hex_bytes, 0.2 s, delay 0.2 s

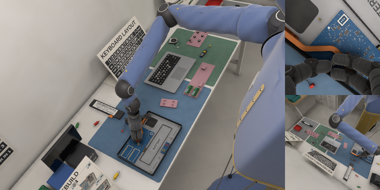R -210 1215 734, -8 100 -2, 13 -1 -99, 0, tips 0 -13 158, 15 9 160, -15 7 159. Base. Camera 1239, -11 77 63, 99 14 0

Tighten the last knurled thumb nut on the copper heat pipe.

7FF7EB8038537BCC65FF08008008008007EE7FD800800800800800800
